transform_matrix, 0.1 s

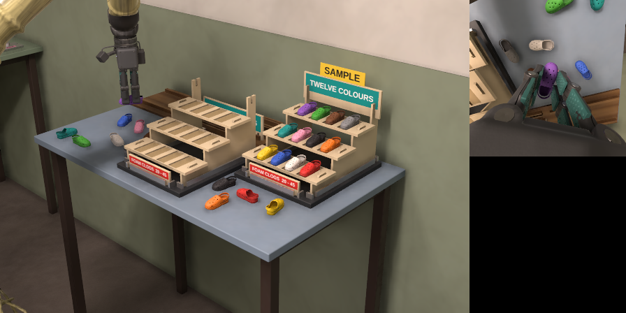R 660 -27 130, 0 0 -100, 47 88 0, 26. Base. Camera -283 -1617 793, 58 69 -43, 76 -65 -2
matrix: -0.881 0.473 0.001 0.660 0.473 0.881 0.001 -0.027 -0.001 0.001 -1.000 0.130; gripper: 0.026
base: 0.000 0.000 0.000

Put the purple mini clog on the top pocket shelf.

matrix: -0.950 0.313 0.001 0.680 0.313 0.950 0.001 -0.072 0.000 0.001 -1.000 0.154; gripper: 0.024
